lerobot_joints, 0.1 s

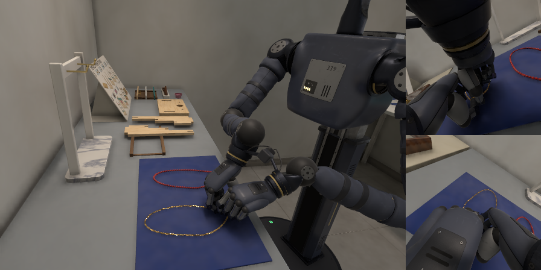R joints 40 -1 -60 89 12 -91 75, 505 103 813, -14 21 -97, 97 -16 -17, 0, tips 17 37 106, 19 55 109, 7 45 63, -10 43 56, -22 42 51. L joints 4 27 -30 119 -1 -53 43, 511 120 815, 35 -20 -92, -93 7 -37, 0, tips 18 -37 106, 19 -55 109, 7 -45 63, -10 -44 55, -22 -42 50. Torso joints 679. Base. Camera 803 482 1249, -44 -79 -42, -89 46 8
{"right_j1.pos": 40.4, "right_j2.pos": -0.6, "right_j3.pos": -59.5, "right_j4.pos": 88.5, "right_j5.pos": 12.1, "right_j6.pos": -91.2, "right_j7.pos": 74.7, "right_grip.pos": 0, "right_thumb_x.pos": 16.8, "right_thumb_y.pos": 37.1, "right_thumb_z.pos": 105.6, "right_index_x.pos": 18.7, "right_index_y.pos": 54.6, "right_index_z.pos": 108.5, "right_middle_x.pos": 6.7, "right_middle_y.pos": 45.1, "right_middle_z.pos": 62.7, "right_ring_x.pos": -10.2, "right_ring_y.pos": 42.8, "right_ring_z.pos": 56.5, "right_little_x.pos": -21.6, "right_little_y.pos": 41.9, "right_little_z.pos": 51.1, "left_j1.pos": 4.4, "left_j2.pos": 27.5, "left_j3.pos": -30.3, "left_j4.pos": 118.6, "left_j5.pos": -1.1, "left_j6.pos": -53.2, "left_j7.pos": 42.6, "left_grip.pos": 0, "left_thumb_x.pos": 17.8, "left_thumb_y.pos": -37.1, "left_thumb_z.pos": 106.4, "left_index_x.pos": 18.6, "left_index_y.pos": -54.5, "left_index_z.pos": 108.6, "left_middle_x.pos": 6.9, "left_middle_y.pos": -44.7, "left_middle_z.pos": 62.8, "left_ring_x.pos": -10.3, "left_ring_y.pos": -43.6, "left_ring_z.pos": 55.3, "left_little_x.pos": -22.5, "left_little_y.pos": -42.5, "left_little_z.pos": 50.3, "t1.pos": 679.0, "forward.pos": 0.0, "left.pos": 0.0, "turn_left.pos": 0.0}

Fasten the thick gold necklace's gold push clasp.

{"right_j1.pos": 40.7, "right_j2.pos": -1.5, "right_j3.pos": -59.8, "right_j4.pos": 87.6, "right_j5.pos": 12.0, "right_j6.pos": -90.8, "right_j7.pos": 74.8, "right_grip.pos": 0, "right_thumb_x.pos": 21.1, "right_thumb_y.pos": 58.1, "right_thumb_z.pos": 90.9, "right_index_x.pos": 24.3, "right_index_y.pos": 32.4, "right_index_z.pos": 90.4, "right_middle_x.pos": 6.7, "right_middle_y.pos": 45.0, "right_middle_z.pos": 62.7, "right_ring_x.pos": -10.3, "right_ring_y.pos": 42.9, "right_ring_z.pos": 57.0, "right_little_x.pos": -21.1, "right_little_y.pos": 41.8, "right_little_z.pos": 51.0, "left_j1.pos": 4.5, "left_j2.pos": 26.5, "left_j3.pos": -31.0, "left_j4.pos": 118.8, "left_j5.pos": -1.8, "left_j6.pos": -53.7, "left_j7.pos": 42.7, "left_grip.pos": 0, "left_thumb_x.pos": 22.5, "left_thumb_y.pos": -59.7, "left_thumb_z.pos": 91.5, "left_index_x.pos": 24.7, "left_index_y.pos": -32.3, "left_index_z.pos": 89.4, "left_middle_x.pos": 6.9, "left_middle_y.pos": -45.2, "left_middle_z.pos": 62.3, "left_ring_x.pos": -10.4, "left_ring_y.pos": -43.7, "left_ring_z.pos": 55.4, "left_little_x.pos": -21.3, "left_little_y.pos": -42.3, "left_little_z.pos": 50.5, "t1.pos": 679.1, "forward.pos": 0.1, "left.pos": 0.0, "turn_left.pos": 0.0}
